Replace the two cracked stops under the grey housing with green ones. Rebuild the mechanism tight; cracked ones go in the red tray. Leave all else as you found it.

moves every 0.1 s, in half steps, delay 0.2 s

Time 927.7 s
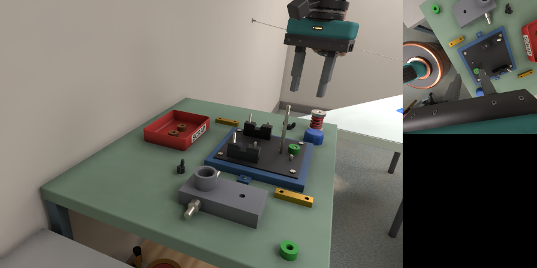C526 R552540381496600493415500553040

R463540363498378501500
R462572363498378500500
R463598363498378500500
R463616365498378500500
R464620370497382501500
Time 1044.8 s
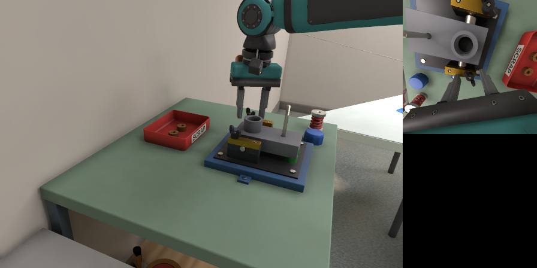C526 R534567417500600500400500497044

hold
R500480500
R504462500500498502500
R518432507500492502500
R539416515500484500511
R575426532500470500500
R607450546500458500500
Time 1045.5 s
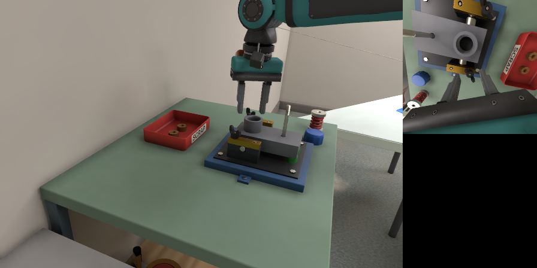C526 R534562418500600500400500495044

R633478556500448500500
R640492560500442500500
R641496562502440501500
R642502561502440501500
R638516559503444499500
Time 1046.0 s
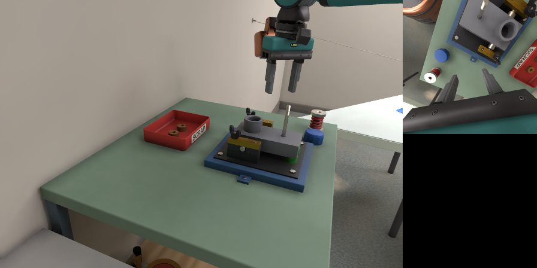C526 R558553428500600499407499462055

R626538554501448498500
R594560540501462498500
R561570523501474498500
R529562510
R511546500
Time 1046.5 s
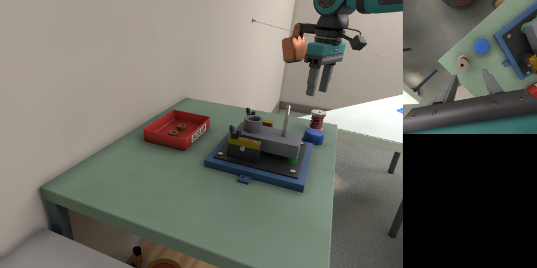C526 R582558439499600500426499433055

R503524497500500500500
R500508497
hold
hold
hold
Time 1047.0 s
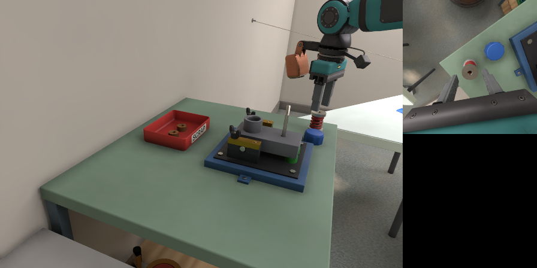C526 R586567441500600500430500429055

hold
hold
hold
R499496496
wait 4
R501508499
R501522499
R501544499
